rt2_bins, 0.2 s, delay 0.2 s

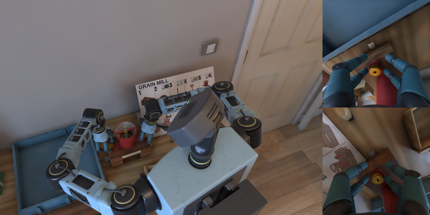R 453 -53 104, 11 9 -99, -67 75 0, 36, tips 19 -26 131, 19 26 131, -19 26 131, -19 -26 131. L 511 135 104, -9 -11 -99, 77 -64 0, 37, tips 19 26 131, 19 -27 131, -19 -26 131, -19 26 131. Base. Camera -231 340 1274, 52 -36 -77, -55 -83 2

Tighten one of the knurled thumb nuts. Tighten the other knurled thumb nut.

0 130 127 128 128 128 161 213 128 132 127 128 122 126 128 122 126 128 134 126 126 129 128 128 127 155 207 128 125 127 128 132 127 128 132 127 128 124 127 128 128 128
